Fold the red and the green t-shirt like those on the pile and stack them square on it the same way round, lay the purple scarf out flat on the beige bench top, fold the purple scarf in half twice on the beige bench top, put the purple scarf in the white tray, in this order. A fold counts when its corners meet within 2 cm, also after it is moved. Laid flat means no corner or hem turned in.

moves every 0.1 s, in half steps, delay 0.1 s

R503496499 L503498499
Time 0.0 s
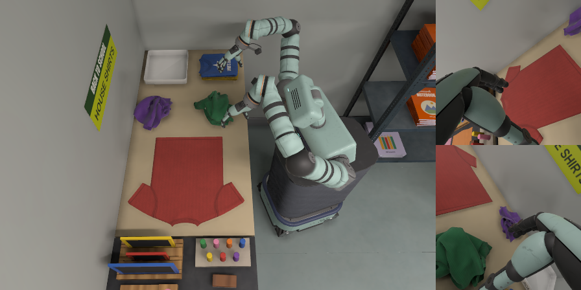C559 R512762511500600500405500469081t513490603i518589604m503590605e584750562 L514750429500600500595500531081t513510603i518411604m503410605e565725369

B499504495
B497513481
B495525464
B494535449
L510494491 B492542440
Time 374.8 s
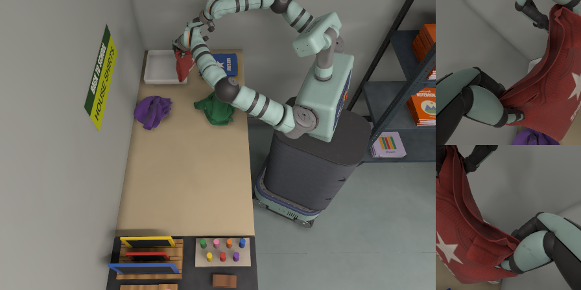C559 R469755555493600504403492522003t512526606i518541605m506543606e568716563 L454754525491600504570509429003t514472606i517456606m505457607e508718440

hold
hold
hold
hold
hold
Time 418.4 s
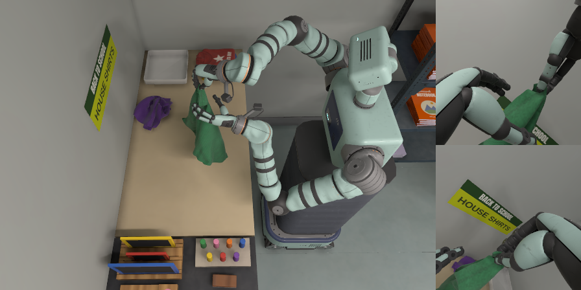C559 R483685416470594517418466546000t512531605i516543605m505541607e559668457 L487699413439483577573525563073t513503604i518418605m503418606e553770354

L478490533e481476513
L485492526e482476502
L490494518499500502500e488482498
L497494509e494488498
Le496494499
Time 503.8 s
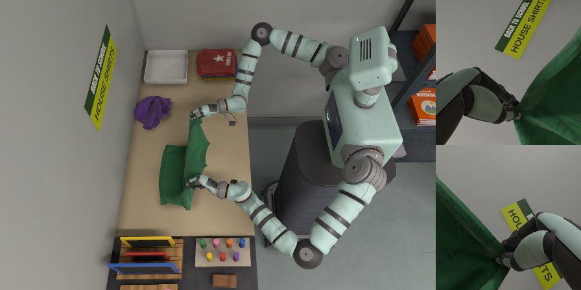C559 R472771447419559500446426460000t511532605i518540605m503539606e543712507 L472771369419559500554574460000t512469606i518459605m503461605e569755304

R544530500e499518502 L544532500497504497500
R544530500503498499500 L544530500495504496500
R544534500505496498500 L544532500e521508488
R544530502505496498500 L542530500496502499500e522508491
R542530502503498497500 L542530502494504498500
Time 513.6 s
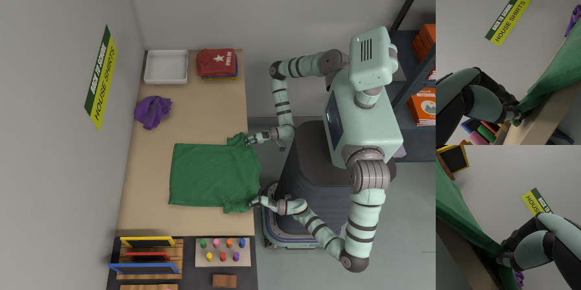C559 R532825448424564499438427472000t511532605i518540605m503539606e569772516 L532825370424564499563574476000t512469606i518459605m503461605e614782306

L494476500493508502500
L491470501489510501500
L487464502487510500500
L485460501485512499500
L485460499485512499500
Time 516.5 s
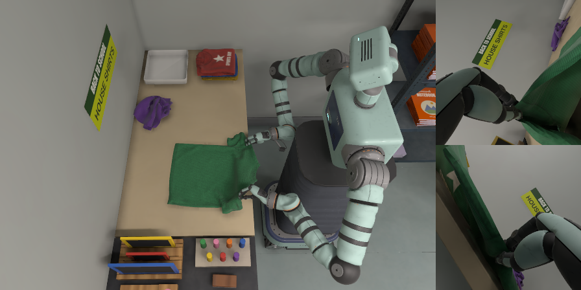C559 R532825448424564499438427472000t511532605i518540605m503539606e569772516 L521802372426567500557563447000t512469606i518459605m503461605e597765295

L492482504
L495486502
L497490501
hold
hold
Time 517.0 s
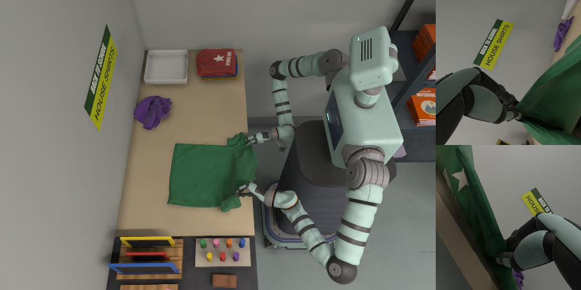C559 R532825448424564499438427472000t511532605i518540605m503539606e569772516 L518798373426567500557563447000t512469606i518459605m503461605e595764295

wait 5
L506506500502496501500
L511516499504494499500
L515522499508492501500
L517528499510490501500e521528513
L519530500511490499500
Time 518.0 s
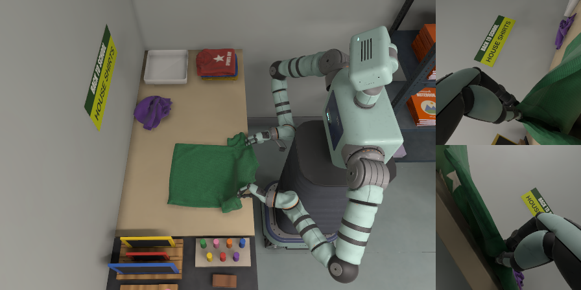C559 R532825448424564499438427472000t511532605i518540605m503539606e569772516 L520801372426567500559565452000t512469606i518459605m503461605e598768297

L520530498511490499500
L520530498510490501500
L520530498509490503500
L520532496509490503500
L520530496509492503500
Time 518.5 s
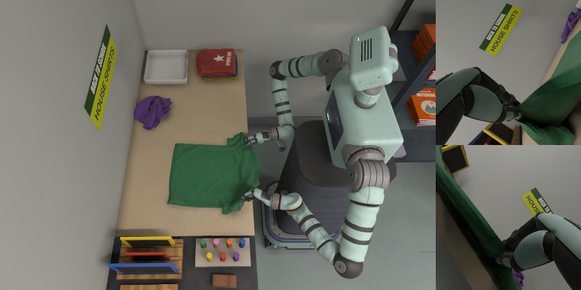C559 R532825448424564499438427472000t511532605i518540605m503539606e569772516 L525811372425566499562570465000t512469606i518459605m503461605e606775301

L518530498509492503500
L518532498509490503500e519520517
L518530498510490501500
L518528498511492499500
L516522497508494501500
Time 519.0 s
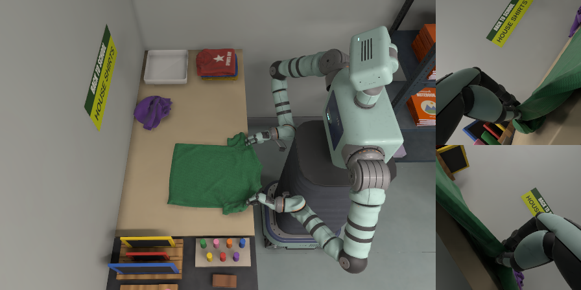C559 R532825448424564499438427472000t511532605i518540605m503539606e569772516 L529820371424565499563574477000t512469606i518459605m503461605e612781306

L511514498504496499500
L506506500503498499500
hold
hold
hold
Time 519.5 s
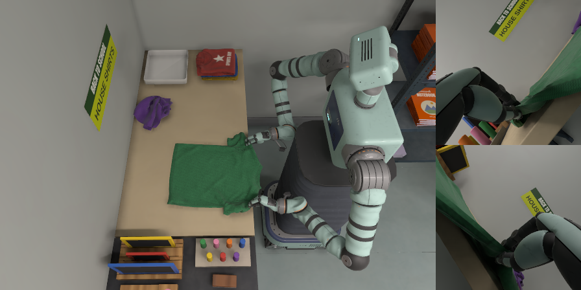C559 R532825448424564499438427472000t511532605i518540605m503539606e569772516 L532824370424565499564575483000t512469606i518459605m503461605e615783308

hold
hold
L501496498
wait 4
Lt502483493i499508496m501499499
Lt501501498i500492501m500486501
Lt501514499i500481501m500475502
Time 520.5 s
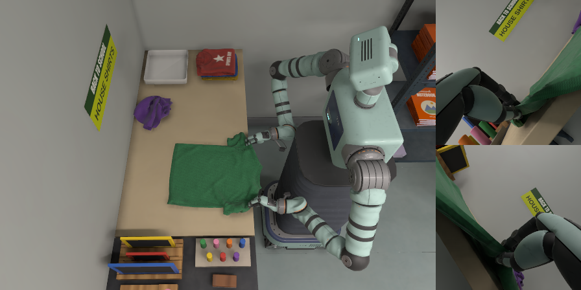C559 R532825448424564499438427472000t511532605i518540605m503539606e569772516 L531824370424565499564575482000t512468605i518458605m503459605e615783308

Lt501518499i500478500m500479501
Lt500517500m500486500
Lt500508500i500492499m500495499
Lm500499499
hold
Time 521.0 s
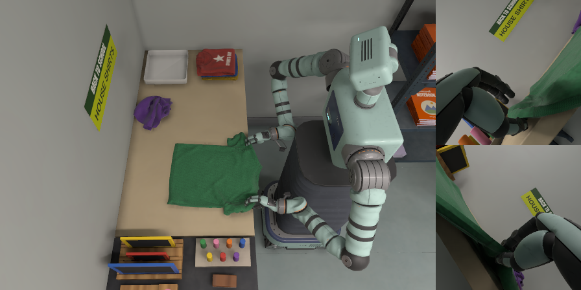C559 R532825448424564499438427472000t511532605i518540605m503539606e569772516 L531824370424565499564575483036t513485604i518436605m503436605e615783308

hold
hold
hold
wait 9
L494496500501498503500
L488494498503496503500
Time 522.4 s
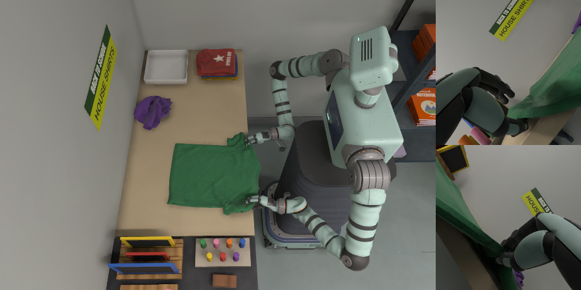C559 R532825448424564499438427472000t511532605i518540605m503539606e569772516 L531824370424565499564575483036t513485605i518436605m503437605e615784308

L485494493505496504500
L483496488505496504500
L484496484505496504500
L487496481505496504500
L489496477504496501500
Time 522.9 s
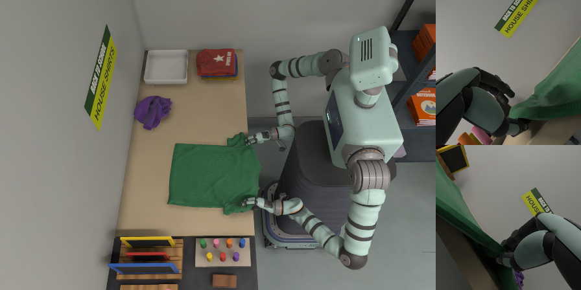C559 R532825448424564499438427472000t511532605i518540605m503539606e569772516 L526824367422562499562578489036t513485605i518436605m503437605e614784309

L490496473504496501500
L490496473504498501500
L491498476504498501500
L491496476e493490489
L489496477e489488488
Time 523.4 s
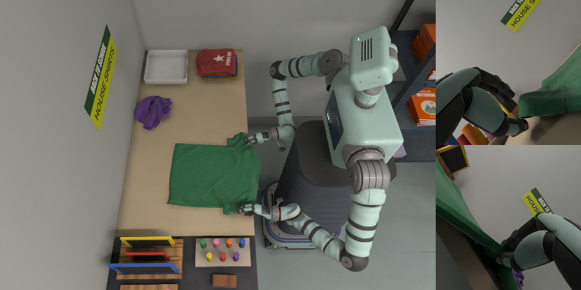C559 R532825448424564499438427472000t511532605i518540605m503539606e569772516 L523823360421561500561579493036t513485605i518436605m503437605e613782306

L489496477e492490491
L491498476e497490490
L493498477e495492490
L493496478e494492492
L493496483e496494494
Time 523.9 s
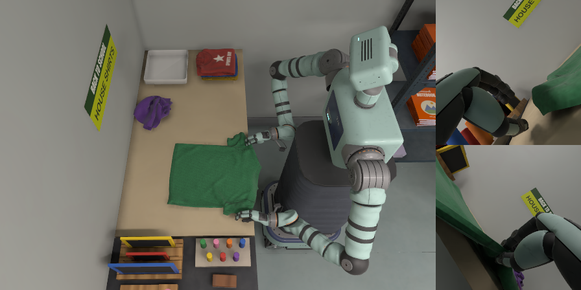C559 R532825448424564499438427472000t511532605i518540605m503539606e569772516 L520823354421561499561579493036t513485605i518436605m503437605e612779304

L496496488e497496497
Le498498499
hold
hold
L502498501
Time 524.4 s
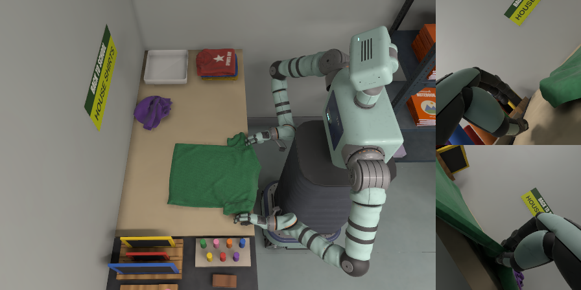C559 R532825448424564499438427472000t511532605i518540605m503539606e569772516 L519823351421561499561579493036t513485605i518436605m503437605e612778303

hold
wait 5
Rt504524490i498486493m501492495
Rt503514495i499495498m500501498
Rt502496499i500513502m500514501
Rt501484500i500521501m499519500
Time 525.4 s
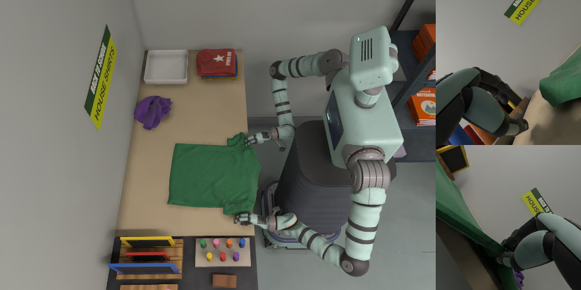C559 R532825448424564499438427472000t511533604i518543606m503543606e569772516 L519823351421561499561579493036t513485605i518436605m503437605e612778303

Rt502482500i499520500m500517499
Ri500516499m500513499
Rt500494500i500506499
hold
hold
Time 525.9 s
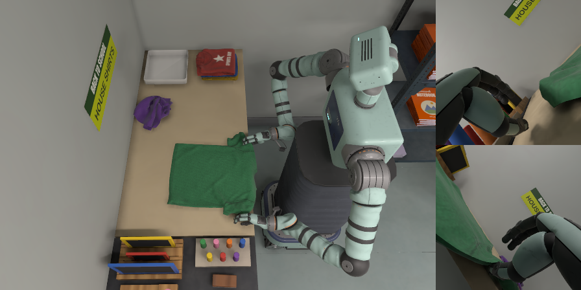C559 R532825448424564499438427472034t513516604i518563605m503562605e569772516 L519823351421561499561579493036t513485605i518436605m503437605e612778303

hold
hold
hold
hold
hold
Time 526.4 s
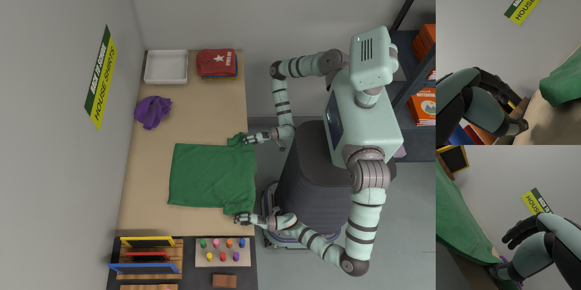C559 R532825448424564499438427472034t513516605i518563605m503563605e569772516 L519823351421561499561579493036t513485605i518436605m503437605e612778303

hold
hold
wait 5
R510496501 L502490501
R519496500 L502482501501500498500
R525496500 L504476499500498494500
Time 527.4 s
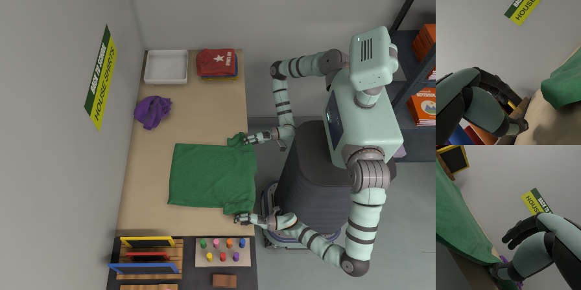C559 R533825448424564500438427472034t513516605i518563605m503563605e570773517 L519822351422562500562578493036t513485605i518436605m503437605e612777302

R529496501 L505472498500498494500
R531494502499500502500 L505470498500500494500
R531494502 L504472499
R525496502 L504478499499500496500
R516498501e503504499 L504484499
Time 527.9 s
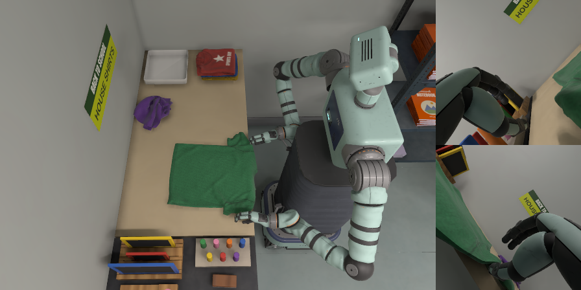C559 R541824448423564499439426472034t513516605i518563605m503563605e575775518 L520815351425566499566575494036t513485605i518436605m503437605e613773298

L502490501
R504496501
R502496501
L502496501
R500494500 L502494501500502500500
R496484501501496496500 L502486505499508496500
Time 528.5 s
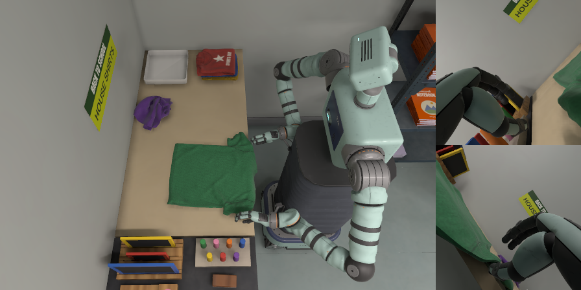C559 R542824449423564499439426472034t513516605i518563605m503563605e575775518 L520815351426567499567574494036t513485605i518436605m503437605e613773298

R490472499504490493500 L503474510496514492500
R482460496508486490500 L502466511493518489500e475452468
R477452494508482488500 L504460514492522487500
R475450492508480488500e447424512 L505456516492526487500
R473448491508480488500e449418506 L504454518492528487500
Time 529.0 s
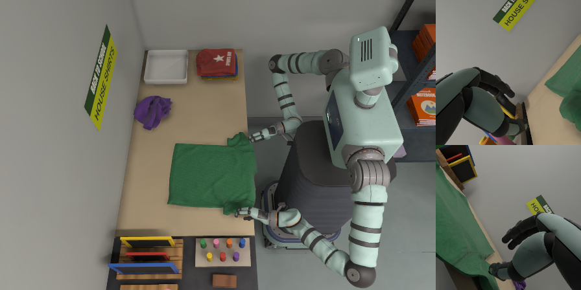C559 R538816447428570495437432462034t513516605i518563605m503563605e567765521 L521808353432573506571568481036t513485605i518436605m503437605e608763292

R474448489511480487500e454414505 L504456520493526485500
R472450488511480487500e459412503 L506458521493526485500
R470450488508482488500e464410500 L506458521493526485500
R470450488508482488500 L506456521492526487500
R469452485509480486500 L506458521492526487500
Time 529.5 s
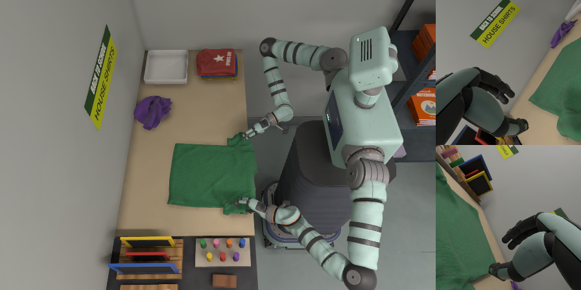C559 R529802444440579489438446443034t513516605i518563605m503563605e553736522 L522796359447583516572554456036t513485605i518436605m503437605e598740285

R467452485509480486500 L505458523493526485500
R465452484508480488500e484404484 L507458523493526485500
R465452484508480488500 L507458523493526485500
R463454483509482486500 L506458525493526485500
R464454481509480486500 L506460527493526485500
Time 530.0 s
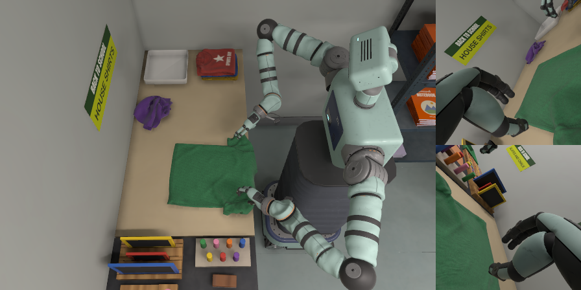C559 R521791439452586486444457429034t513516605i518563605m503563605e550715519 L524787365462590520566542437036t513485605i518436605m503437605e591725285

R462454481509480486500 L507460528493526485500
R461454478509482486500 L507458528492526487500
R462456476509482486500 L509460530492526487500
R462458476508482488500 L509462530493526485500
R465462480508484490500 L509466530494522487500
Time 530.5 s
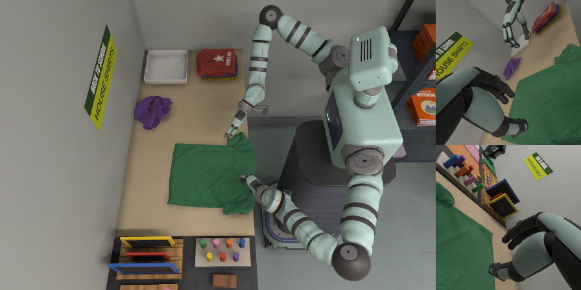C559 R509778432467594487455472415034t513516605i518563605m503563605e550693509 L526776374482596521551527418036t513485605i518436605m503437605e578699294

R470470481507486492500 L503468522492516491500
R474472483505488491500 L503472516492514493500e470414568
R469468479505486491500 L506470519492518491500e479444554
R459462471508484490500 L512468527492522487500e479450554
R452458467508482488500 L511464531491524484500e480452559
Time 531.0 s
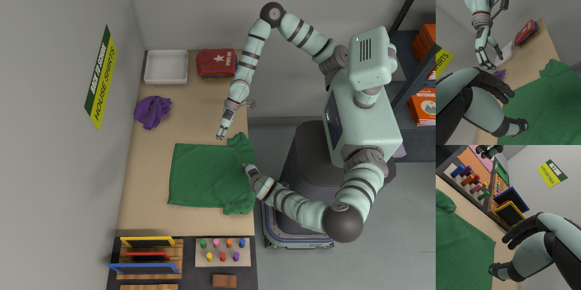C559 R501771427477597489464481409034t513516605i518563605m503563605e549686501 L527769379492598518539519410036t513485605i518436605m503437605e572681308

R451458464509480486500 L510464533491526484500e483456557
R449460464509480486500 L511464535491526484500e483464557
R449460464508480488500 L512462538490526486500e484472554
R447460463508482488500 L512462538492526487500e485482545
R445460462508482488500 L512462538493526485500e482490540
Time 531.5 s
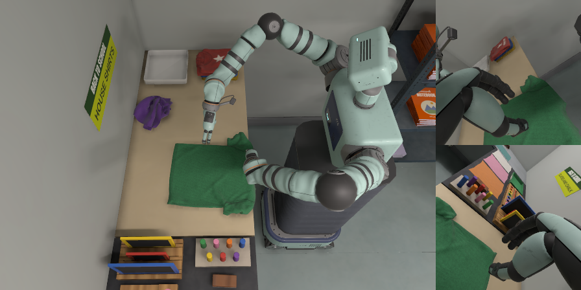C559 R487761417491599494481493402034t513516605i518563605m503563605e545685482 L530760387510599508518506402036t513485605i518436605m503437605e567669324

R455466466508484490500 L512470532494522487500e481496532
R469474475504488493500 L509478524497514490500e484500522
R484482486503494497500 L506486515498508495500e490502511
R495490496 Le494504504
L505496504
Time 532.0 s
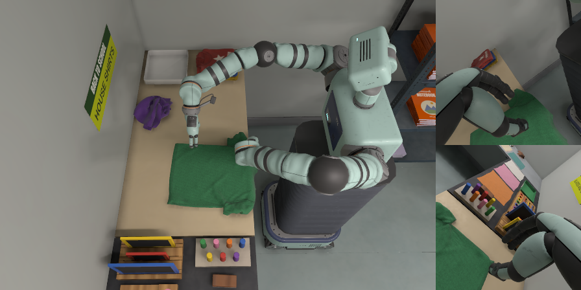C559 R476753409500600500493500400034t513516605i518563605m503563605e540698463 L532753394521598500501500400036t513485605i518436605m503437605e564667331

hold
hold
hold
hold
R506498502 L502498501
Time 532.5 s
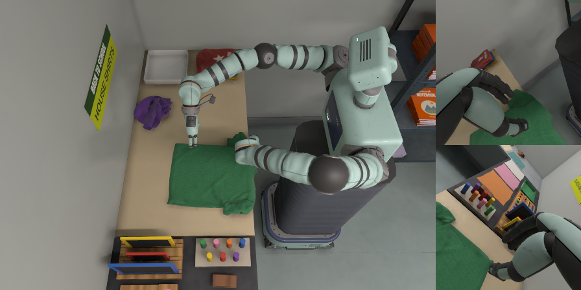C559 R475753409500600500493500400034t513516605i518563605m503563605e540699463 L533753395521598500501500400036t513485605i518436605m503437605e564667331

L502498501
hold
hold
B501501500
R503498503 B504510501
B509524501
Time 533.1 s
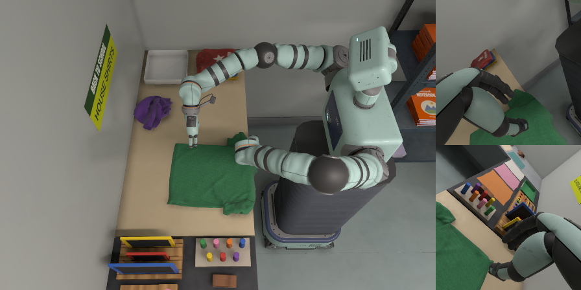C559 R476753409500600500493500400034t513516605i518563605m503563605e540699463 L533753395521598500501500400036t513485605i518436605m503437605e564667331

B515537502
B518545503
B519548503
B518544502
B514534502
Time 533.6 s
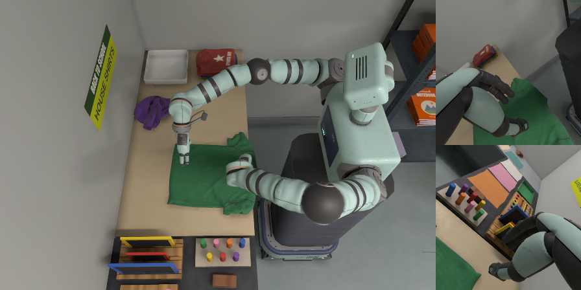C559 R467754387500600501494501400034t513516605i518563605m503563605e532700442 L524753373521598501502500400036t513485605i518436605m503437605e557668310

B508520502
hold
hold
hold
hold
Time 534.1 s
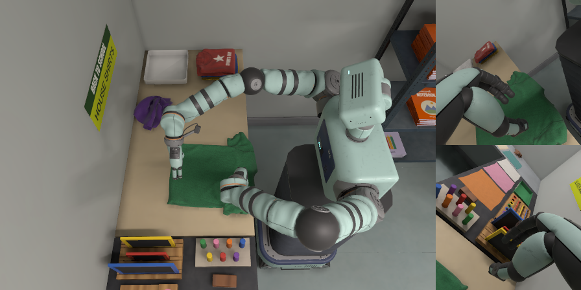C559 R464753379499600500494500400034t513516605i518563605m503563605e528698433 L522752365521598500502499400036t513485605i518436605m503437605e553667301

L496502488503500499500
L497500490
hold
L505496504
hold
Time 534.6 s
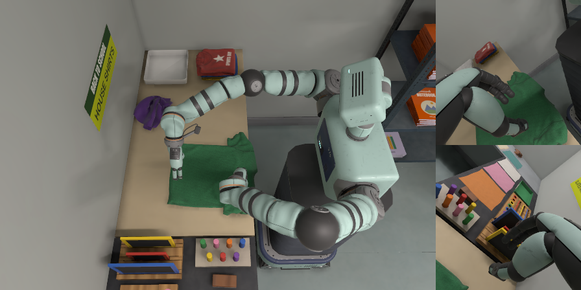C559 R463754377500600501494501400034t513516605i518563605m503563605e527699432 L521753363521598501502501400036t513485605i518436605m503437605e553668300

hold
R504500501 L502500501
R503510499e496518501 L501508498e494514498
R503520499e491526508 L501518498e493526496
R502530501e490534511 L500528500e491536495
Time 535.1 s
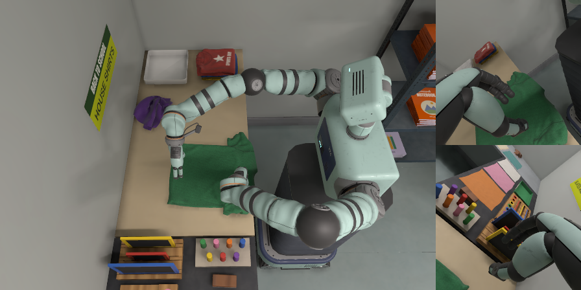C559 R464755378500600500494500400034t513516605i518563605m503563605e527701433 L521755364521598501502500400036t513485605i518436605m503437605e553670300

R501536504500500500500e488538511 L499536504500500500500e489542494
R502544505e487542513 L501544504e485548495
R503544503e487542513 L501544503e485548495
R504540501e488538511 L504538501e489544494
R504540501e486538510 L504540499500500500500e489544496
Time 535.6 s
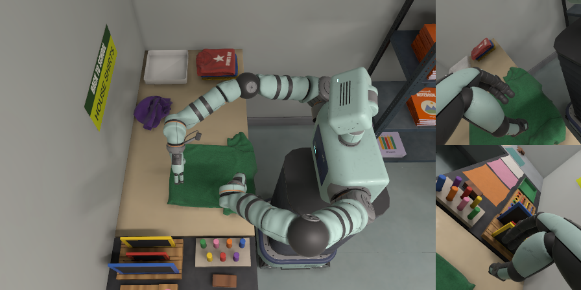C559 R463766378500600501494501400034t513516605i518563605m503563605e524709437 L520766364522598501502500400036t513485605i518436605m503437605e550680298

R504538501500500500500e486540510 L503540499e487546495
R504534501e486538510 L502534501e489544496
R504536501e486538510 L501536503e489542496
R503536503e486538510 L503536503e489542496
R504534501e487536508 L501534503501500498500e489542496
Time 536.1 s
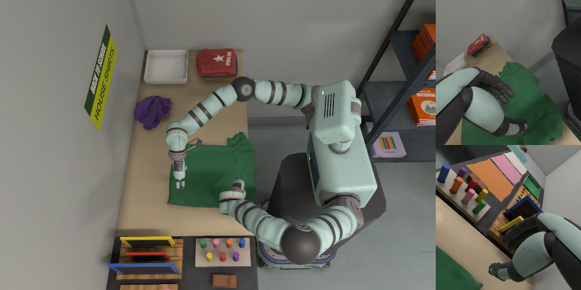C559 R463778378500600501494501400034t513516605i518563605m503563605e521718441 L520777364522598501502500400036t513485605i518436605m503437605e548691296

R504536501e487538508 L502536501e489544496
R504538501e484542509 L502538501e487546494
R504536501501500498500e484540509 L502536501e489544494
R504534501e485540507 L504536501e489544494
R503536503e483540511 L504536501e489546494
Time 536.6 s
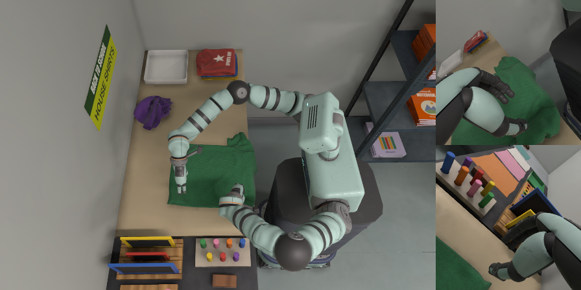C559 R463791378501600501494501400034t513516605i518563605m503563605e517729445 L520790364523597501502501400036t513485605i518436605m503437605e545705294

R502536501e483542511 L502538501e489546494
R502536501e483542511 L502538501e487548494
R504536501e486538510 L504536501e490546492
R504534501e485538512 L504536501e490546492
R506532502e485540512 L504534501e492546493
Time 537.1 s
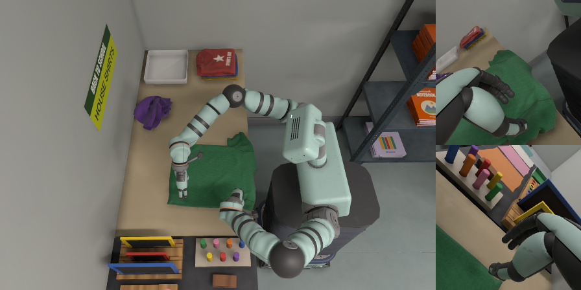C559 R463801378501600501494501400034t513516605i518563605m503563605e514736448 L520800364522597501502501400036t513485605i518436605m503437605e544715292

R504526501499500502500e487538513 L504528501499500502500e497546490
R504518499e487534513 L504520501e501544490
R506506500e491524508 L504510501e500528494
R506496502 L506500500e497512497
L506496500499500502500
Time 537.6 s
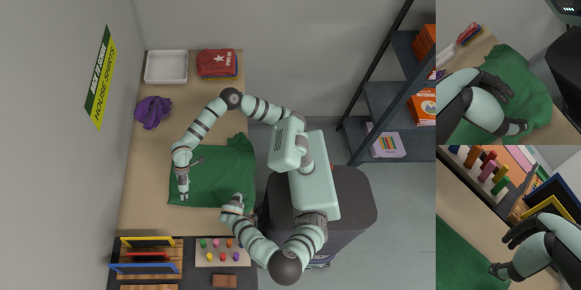C559 R463807378500600501494501400034t513516605i518563605m503563605e512744452 L521807364522598501502500400036t513485605i518436605m503437605e546726289

R506500502500500500500 L504498501
hold
hold
R488504498499500502500t500503500i500497500m500497500 L502504501500502500500
R477504494t500505500i500498500m500499500 L504508501499502502500e487512495
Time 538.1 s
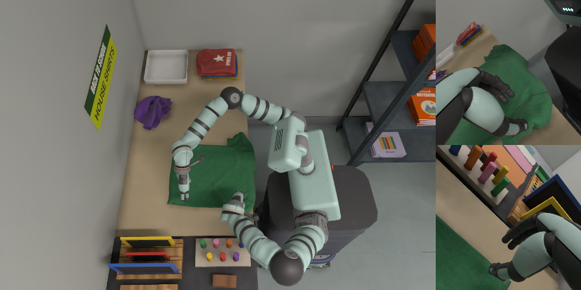C559 R464807378500600501494501400034t513516605i518563605m503563605e512744452 L521807364521598501502500400036t513485605i518436605m503437605e545725289

R468508493499500504500t501511498i500494499m500497499 L506510500501504504500e485514493
R462514493t500502500i500499500m500499500 L506512500500504506500e487514495
R462516493501502504500t500499500i500499500 L506516502500504506500e484514497
R463520496500502506500 L504516501500506506500e484514499
R465520497 L504516499e484512499
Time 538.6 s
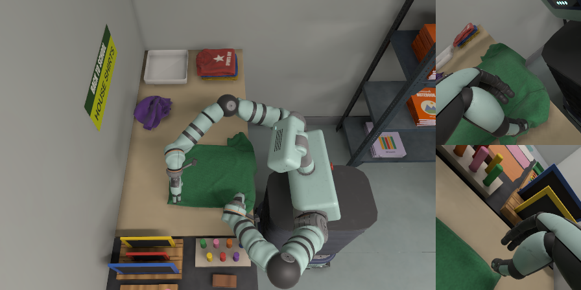C559 R455810376497600500494500400025t513522604i518559605m503560605e508750447 L522810364517599500499500400036t513485605i518436605m503437605e543728288

R470524496 L506518500499502502500e482516498
R472530497t500499500 L506520502e479516499
R473532497 L504520501e479516499
R482526498 L502516501e482516498
R490518499 L504510501e486514497
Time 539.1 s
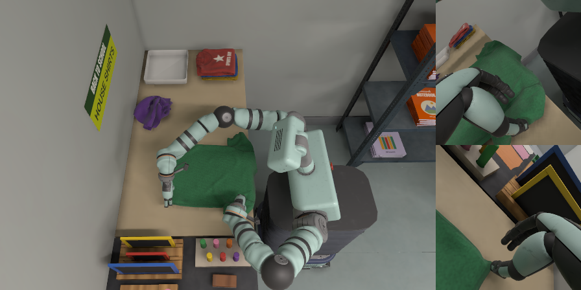C559 R445818374496600500494500400028t513519604i518559605m503560605e504760440 L522816364515599500497500400036t513485605i518436605m503437605e540731287

R497508501 L504504501
R501500503
hold
hold
R506504502 L502504501499500502500
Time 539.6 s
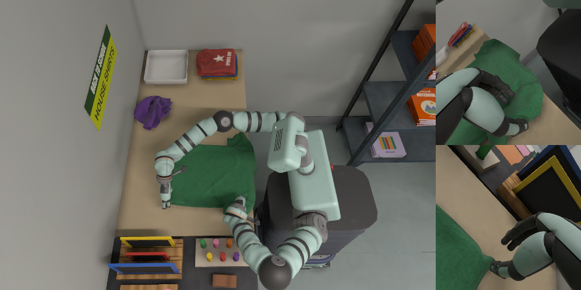C559 R443821374495600500493500400028t513519604i518559605m503560605e504763438 L523818364515599500497500400036t513485605i518436605m503437605e539732287

R506510502 L504514501e485512499
R503514503 L504520501501500504500e482520496
R504516501 L504524501500500506500e482520498
R506518502499500502500 L504526501500500506500e481520500
R506516502 L506524502501500504500e480518502
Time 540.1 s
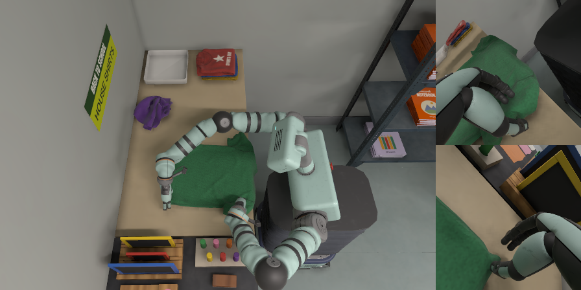C559 R444825374495600500493500400028t513519604i518559605m503560605e503765439 L523824363511599500497500400036t513485605i518436605m503437605e535736287

R506512502 L506518502501500504500e484512503
R506508502 L504512501e487512502
L504506501e490510499
Le494506500
hold
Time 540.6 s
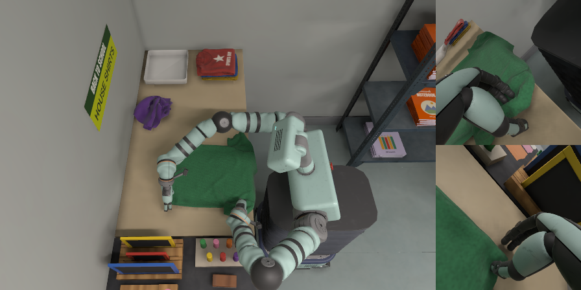C559 R444828374495600500493499400028t513519604i518559605m503560605e503766439 L523828364509600500497500400036t513485605i518436605m503437605e533738287

hold
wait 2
R503500503 L502500501
L502502501
R504500501 L501504503
R504500501 L503504503
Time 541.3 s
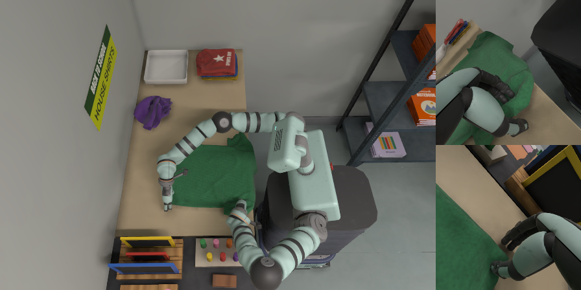C559 R444828374495600500493499400028t513519604i518559605m503560605e503766439 L523828364509600500497500400036t513485605i518436605m503437605e533738287

R504500501 L504504501m500499501
hold
R504500501
Lm501498502
R502502501 Lm501497502
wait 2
